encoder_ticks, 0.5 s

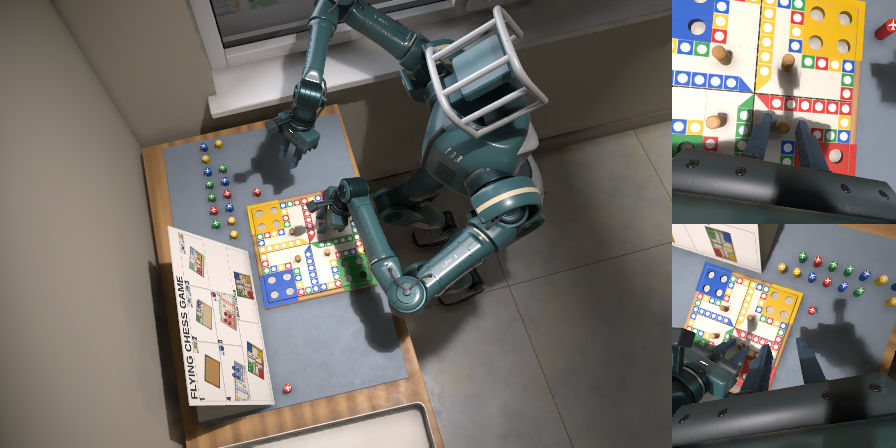R joints 123 40 -105 107 -80 70 40, 492 -114 213, 38 18 -91, 44 -90 0, 32. L joints 84 24 -89 113 -119 84 76, 452 16 47, 41 -10 -91, -23 -97 0, 32. Torso joints 248. Base. Camera 592 671 1576, -11 -38 -92, -95 31 -2
3446,2501,854,3263,1135,2847,2507,32,3007,2320,1034,3331,688,3009,2918,32,248,0,0,2048

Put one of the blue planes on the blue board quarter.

3446,2501,854,3264,1135,2847,2507,32,3048,2496,1101,3372,778,3010,2793,32,248,0,0,2048
